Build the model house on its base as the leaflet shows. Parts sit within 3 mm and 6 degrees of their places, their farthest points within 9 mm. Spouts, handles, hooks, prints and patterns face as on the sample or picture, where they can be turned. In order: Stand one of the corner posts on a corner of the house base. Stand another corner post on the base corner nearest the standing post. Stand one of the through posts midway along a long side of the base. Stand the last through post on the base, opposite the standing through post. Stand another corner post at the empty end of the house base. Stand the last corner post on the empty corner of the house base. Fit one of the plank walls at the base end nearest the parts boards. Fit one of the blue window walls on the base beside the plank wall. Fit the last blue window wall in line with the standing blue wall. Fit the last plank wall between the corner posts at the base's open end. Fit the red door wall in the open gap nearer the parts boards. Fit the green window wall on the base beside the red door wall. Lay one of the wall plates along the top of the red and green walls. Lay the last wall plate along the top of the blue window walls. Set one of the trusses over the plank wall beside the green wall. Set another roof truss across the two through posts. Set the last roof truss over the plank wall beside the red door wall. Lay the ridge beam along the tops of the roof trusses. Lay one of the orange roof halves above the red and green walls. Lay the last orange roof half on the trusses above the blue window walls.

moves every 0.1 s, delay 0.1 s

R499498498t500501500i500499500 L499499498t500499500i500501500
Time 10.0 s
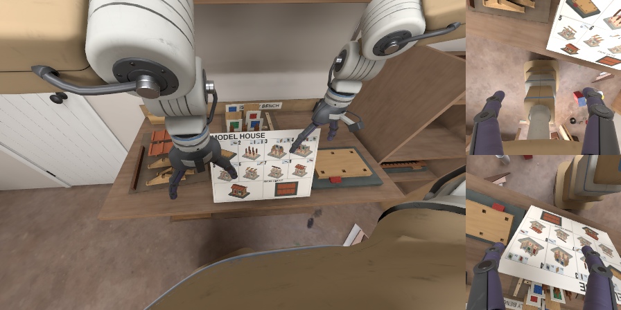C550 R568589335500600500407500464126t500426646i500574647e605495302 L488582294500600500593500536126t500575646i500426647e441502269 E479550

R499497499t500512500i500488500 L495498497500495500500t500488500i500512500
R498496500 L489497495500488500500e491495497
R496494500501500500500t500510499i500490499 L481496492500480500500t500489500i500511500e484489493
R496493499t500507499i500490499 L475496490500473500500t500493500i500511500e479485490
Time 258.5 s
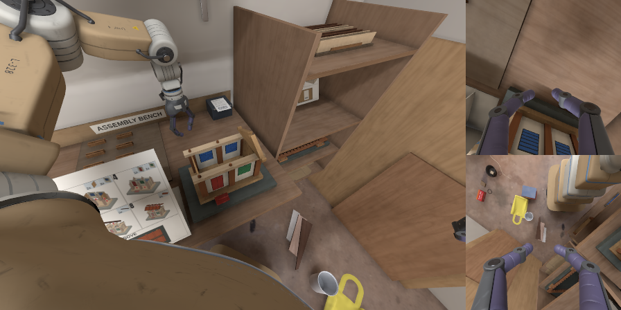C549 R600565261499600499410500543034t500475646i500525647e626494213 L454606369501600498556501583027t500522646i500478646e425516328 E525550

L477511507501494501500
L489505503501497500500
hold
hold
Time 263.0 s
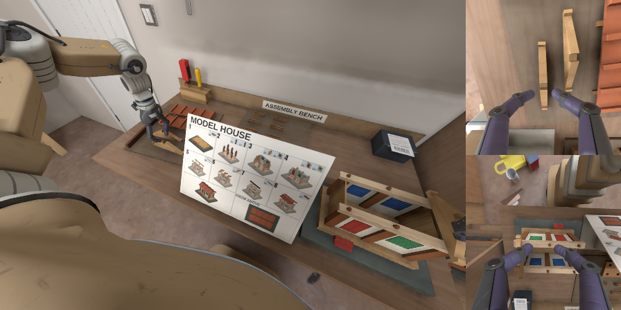C549 R600566261500600499410500543034t500475646i500525647e626494213 L429615371500600500539500592027t500522646i500478646e409525324 E525550

hold
hold
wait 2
L502498498
L502497498
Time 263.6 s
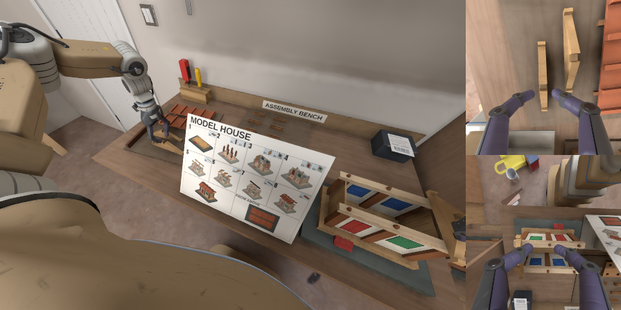C549 R600566261500600499410500543034t500475646i500525647e626494213 L429616371500600500539500592027t500522646i500478646e409525324 E525550

hold
hold
hold
L499510498500500501500
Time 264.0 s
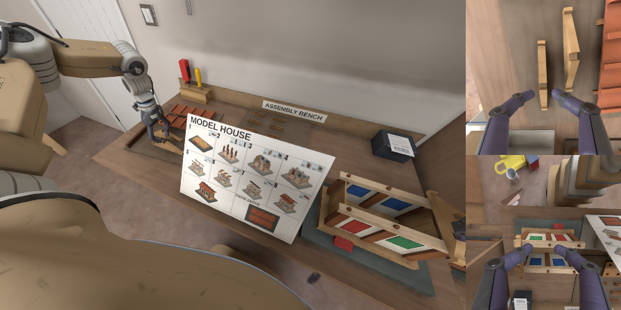C549 R600566261500600499410500543034t500475646i500525647e626494213 L429616371500600500539500592027t500522646i500478646e409525324 E525550

L498520498e503516504
L499523498e503519504
L499519498e502516503
L500510499
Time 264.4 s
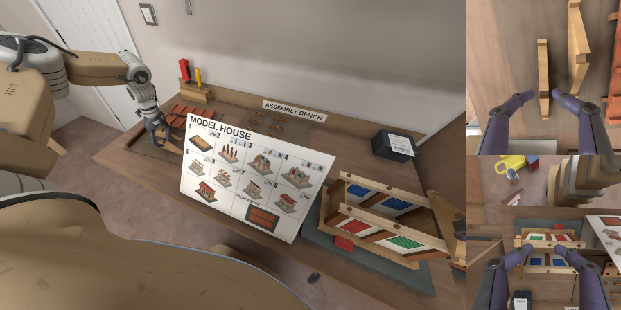C549 R600565261500600499410500543034t500475646i500525647e626494213 L429624370499600500539501592027t500522646i500478646e410529325 E525550

hold
hold
L500498498
L500499498t500494500i500504501
hold
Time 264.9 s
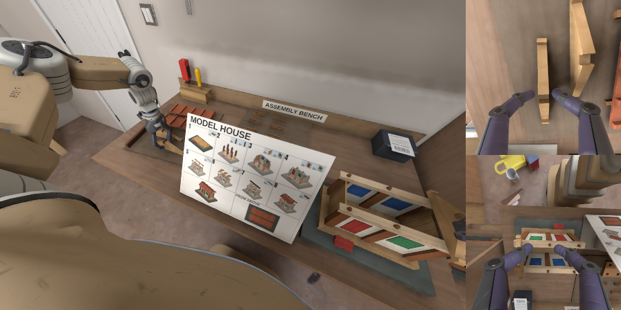C549 R600565261500600499410500543034t500475646i500525647e626493213 L429625371499600500539500592027t500522646i500478646e410532325 E525550

Lt500494499i500504500
Lt500494500i500506500
Lt500495500i500506500
Lt500495500i500505500
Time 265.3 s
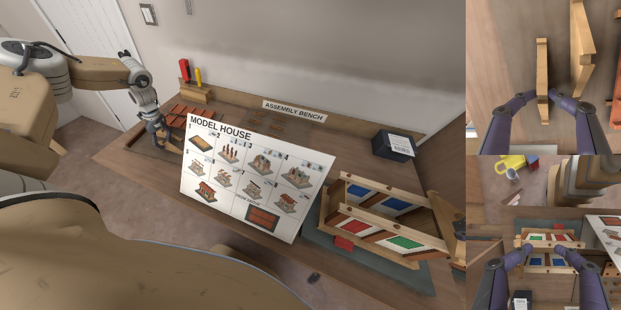C549 R600565261500600499410500543034t500475646i500525647e626493213 L429626370499600500539500592015t500515646i500483647e410532325 E525550

Lt500494497i500509496
Lt500484492i500524488
Lt500475485i500537477
Lt500473484i500539475
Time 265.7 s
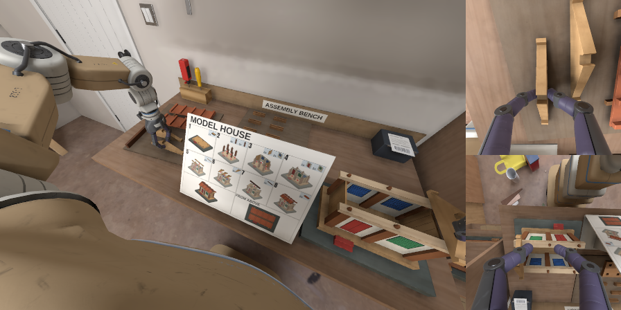C549 R600565261500600499410500543034t500475646i500525647e626493213 L429626370499600500539500592010t500513646i500485647e410532325 E525550

L500496499t500473484
L501488499t500474485
L502479499500501500500
L507469499500503500500
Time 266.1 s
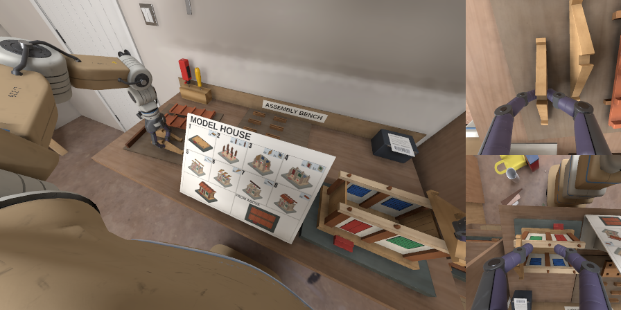C549 R600565261500600499410500543034t500475646i500525647e626493213 L429624371500600500539500592009t500511645i500486646e410531325 E525550

L515461500500505500500
L527462501500506500500
L537465503500507500500
L544471504500508501500
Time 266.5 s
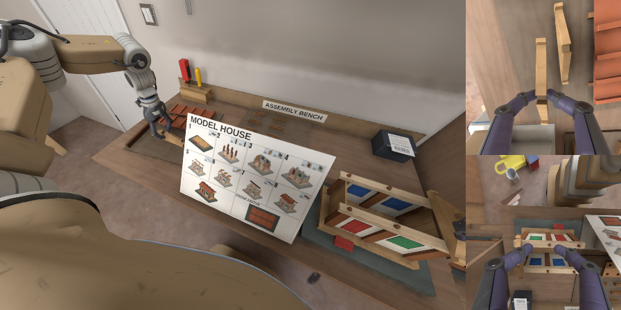C549 R600565261500600499410500543034t500475646i500525647e626493213 L435610371500600500545500589009t500511645i500486646e412524325 E525550

L547475504500508501500e542482509
L546477505500508500500e545483507
L545476506500508500500e547485504
L543476506500508500500
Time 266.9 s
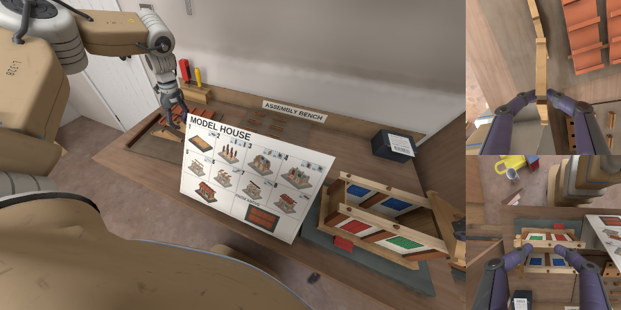C549 R600566261500600499410500543034t500475646i500525647e625494213 L454600374499600500555500583009t500511645i500486646e427517328 E525550

L539477506500507500500
L531481505501506499500
L521486503501504499500
L510492501
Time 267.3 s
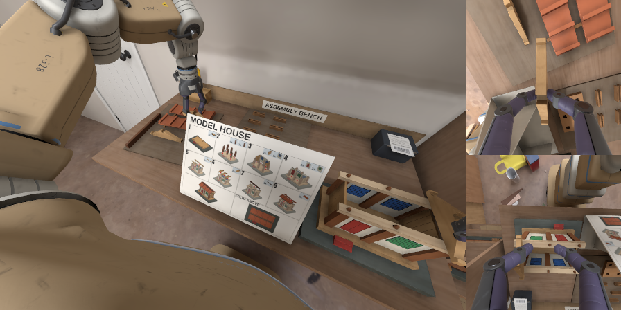C549 R600566261499600499410500543034t500475646i500525647e625494213 L470591377499600501564500577009t500511645i500486646e445513328 E525550

hold
L499499498500500500500
hold
hold
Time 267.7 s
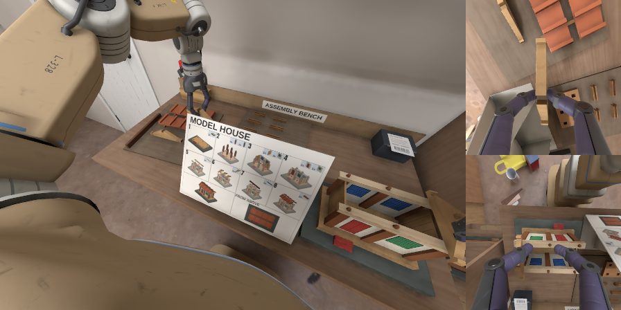C549 R600566260500600499410500543034t500475646i500525647e625494213 L473589378500600501565500576009t500511645i500486646e450513328 E525550

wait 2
L498500498
L497501497
L497500497
hold
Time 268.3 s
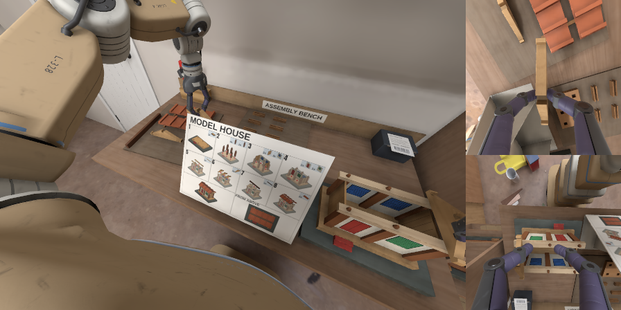C549 R600566260499600499410500543034t500475646i500525647e625494213 L473590378500600501565500576009t500511645i500486646e449513328 E525550

hold
hold
B500500499
B500500492
B500500482
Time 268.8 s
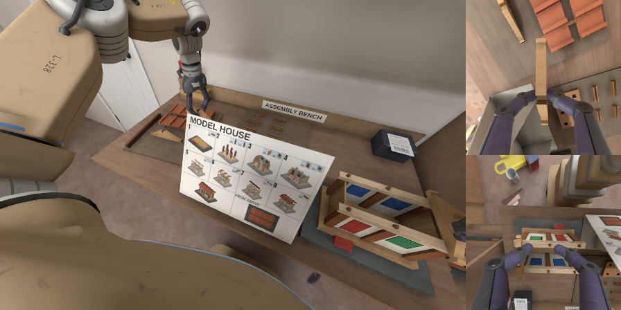C549 R600566260499600499410500543034t500475646i500525647e625494213 L472589378500600501565500576009t500511645i500486646e448513328 E525550

B500500471
B500500460
B500500450
B500500442
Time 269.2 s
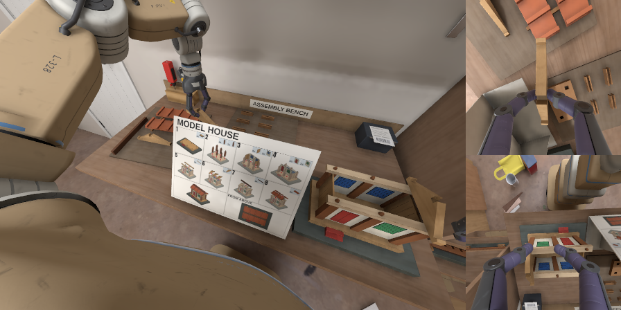C550 R600566260500600499410500543034t500475646i500525647e626494215 L472589378500600501565500576009t500511645i500486646e447513327 E525550

B501500436
B501500429
B500500423
B500500421
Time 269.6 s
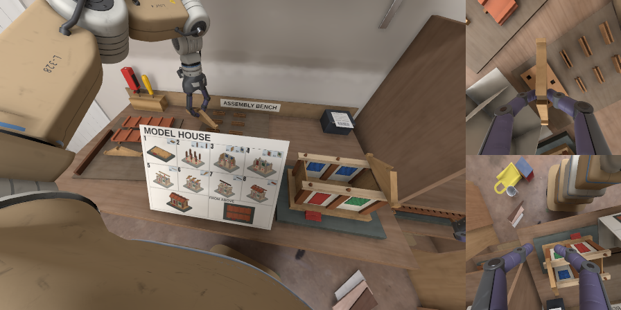C550 R600566260499600499410500543034t500475646i500525647e626494216 L472590378500600501565500576009t500511645i500486646e446513326 E525550

B500500418
B501500417
B501500420
B500500423
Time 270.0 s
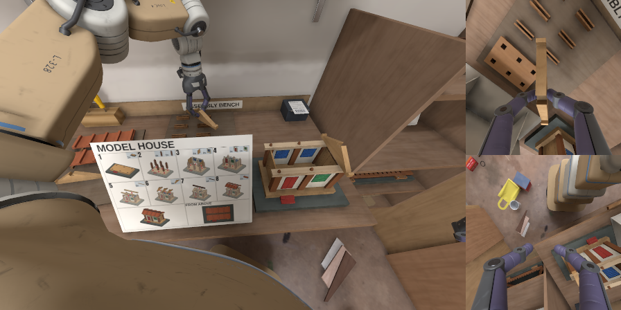C549 R600566260499600500410500543034t500475646i500525647e626494216 L472589378500600501565500576009t500511645i500486646e446513326 E525550

B500500426
B500500432
B501500441
B500500448
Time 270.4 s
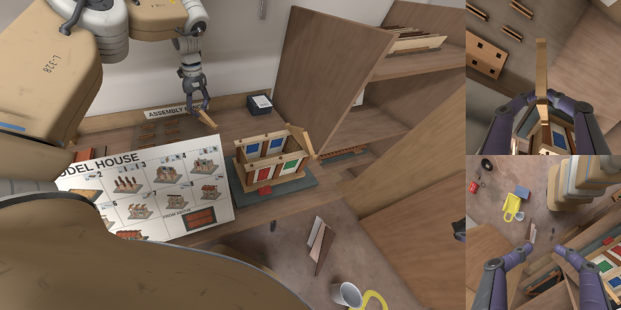C549 R600566260499600500410500543034t500475646i500525647e625494215 L472589378499600501565500576009t500511645i500486646e446513327 E525550

B500500456
B500500467
B501500478
B500500489
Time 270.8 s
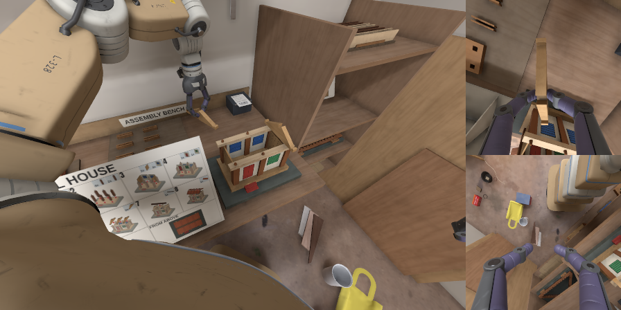C549 R600566260499600500410500543034t500475646i500525647e625494214 L472589378499600501565500576009t500511645i500486646e448513328 E525550

hold
hold
hold
hold
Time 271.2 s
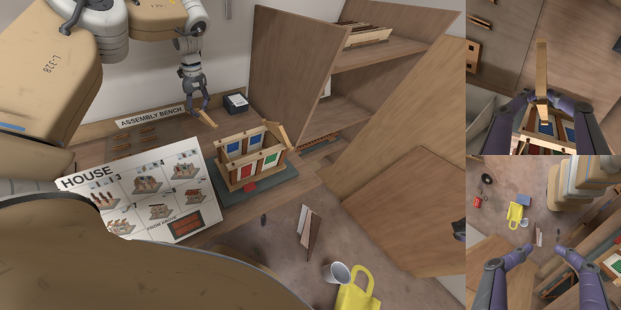C549 R600566260499600499410500543034t500475646i500525647e625494213 L472589378500600501565500576009t500511645i500486646e449513328 E525550

L509492492500503500500
L520485485500506501500e516488494
L531480477499508501500e521481489
L538479471498510501500e525481486
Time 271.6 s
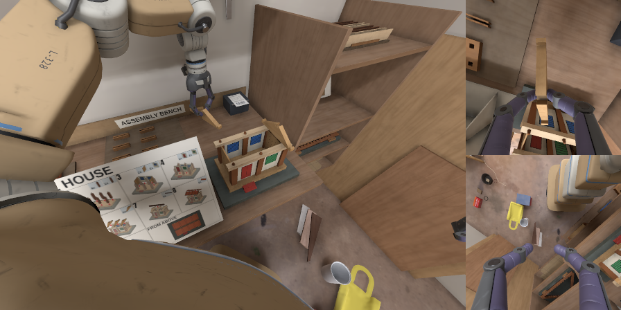C550 R600566260500600499410500543034t500475646i500525647e625494213 L478586374499600501569500572009t500511645i500486646e451510327 E525550

L541483465499512502500e524484487
L541489461499512502500e522486487
L540494461498511501500e523490487
L542497461498512501500
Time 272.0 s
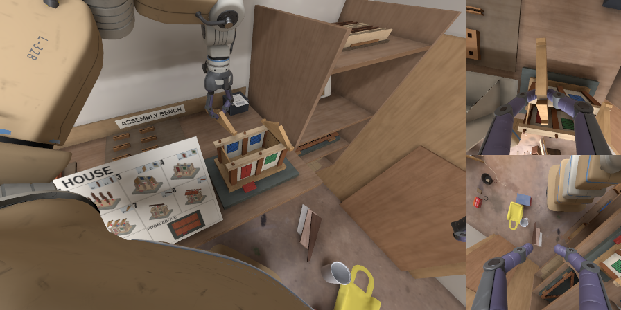C549 R600566261499600499410500543034t500475646i500525647e625494213 L495580360496600500580504560009t500511645i500486646e458502321 E525550

L544500465499512501500
L546501471499511501500
L541502477499508501500
L533503484499506501500
